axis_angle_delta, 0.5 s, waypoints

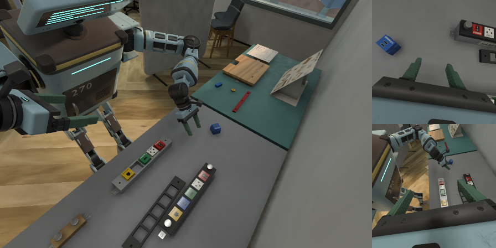R 423 -211 466, -4 83 -55, 100 7 3, 110. L 542 214 107, 58 -3 -81, -5 -100 0, 60. Base. Camera 811 -338 805, -34 58 -74, 80 59 10

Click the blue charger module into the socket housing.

left position: 3.1 8.4 0.3; rotation: 0.02 -0.08 1.00 37.8
